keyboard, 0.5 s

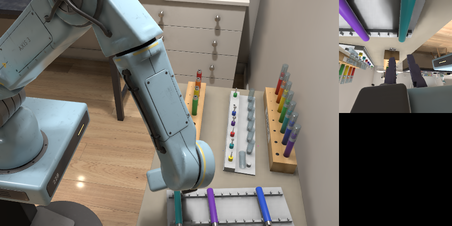R 34 606 456, 1 86 52, -97 14 -22, 24. Camera 684, 0 67 74, 100 -1 0

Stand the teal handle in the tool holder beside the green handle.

> d2 f20 s52 i12 e8 j9
